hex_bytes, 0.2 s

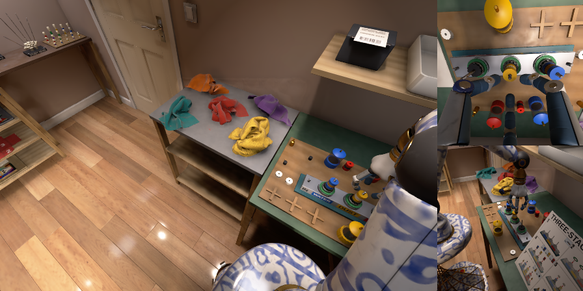R 472 547 267, -1 100 -6, -42 5 91, 39, tips 0 -27 146, 24 14 146, -23 14 146. Base. Camera 682, 0 78 63, 100 0 0

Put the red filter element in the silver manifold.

6AD9058247C87675CEB9D800800800800800800800800800800800800
